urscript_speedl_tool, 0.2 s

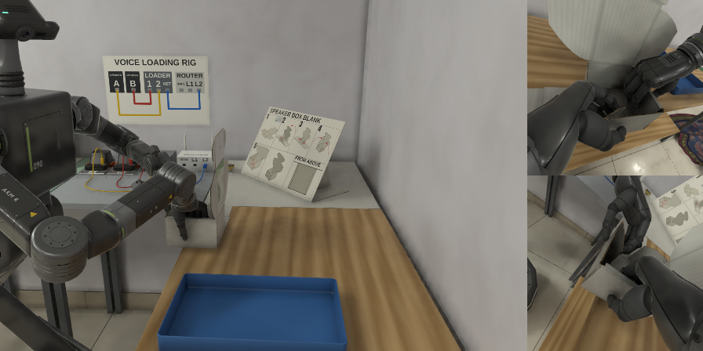R -207 520 1086, 0 100 0, 9 0 100, 3, tips 16 42 121, 21 60 124, 4 61 124, -12 62 120, -27 62 109. L -248 498 1180, -8 58 -81, -100 -1 9, 26, tips 15 -29 123, 21 -69 125, 4 -71 125, -12 -68 122, -28 -70 109. Base. Camera 555, 0 31 95, 100 0 0

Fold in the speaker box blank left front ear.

speedl(in_tool([0.000, 0.000, 0.000, 0.00, 0.00, 0.00]), a=5) # right
rq_move(254) # right
set_thumb([0.000, 0.000, 0.000]) # right
set_index([0.000, 0.000, 0.000]) # right
set_middle([0.000, 0.000, 0.000]) # right
set_ring([0.000, 0.000, 0.000]) # right
set_little([0.000, 0.000, 0.000]) # right
speedl(in_tool([0.004, 0.005, 0.006, 0.00, 0.00, 0.00]), a=5) # left
rq_move(204) # left
set_thumb([0.000, -0.017, -0.005]) # left
set_index([0.000, 0.010, 0.000]) # left
set_middle([0.000, 0.007, 0.000]) # left
set_ring([0.000, 0.000, 0.000]) # left
set_little([0.000, 0.000, 0.000]) # left
set_base([0.000, 0.000, 0.00])
